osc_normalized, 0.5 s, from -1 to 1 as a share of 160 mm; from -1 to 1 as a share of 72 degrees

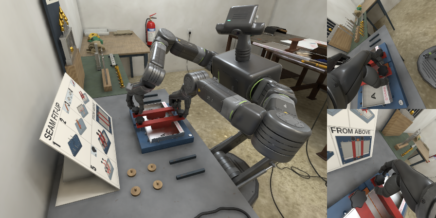R 566 -42 897, 0 0 -100, 46 -89 0, 45, tips 15 17 124, 24 77 125, 7 77 125, -10 40 66, -22 39 59. L 377 40 896, 0 0 -100, -13 99 0, 46, tips 15 -16 124, 24 -77 126, 6 -77 125, -10 -40 66, -21 -39 60. Base. Camera 677 658 1353, -28 -79 -55, -95 32 2

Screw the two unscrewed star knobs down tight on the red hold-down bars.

[0.003, -0.002, -0.004, 0.003, 0.003, 0.641, 0.05, 0.000, 0.000, 0.000, 0.000, 0.000, 0.000, 0.000, 0.000, 0.000, 0.000, 0.000, 0.000, 0.000, 0.000, 0.000, 0.002, -0.004, 0.001, 0.004, 0.001, 0.637, 0.04, 0.000, 0.000, 0.000, 0.000, 0.000, 0.000, 0.000, 0.000, 0.000, 0.000, 0.000, 0.000, 0.000, 0.000, 0.000, 0.000, 0.000, 0.000]
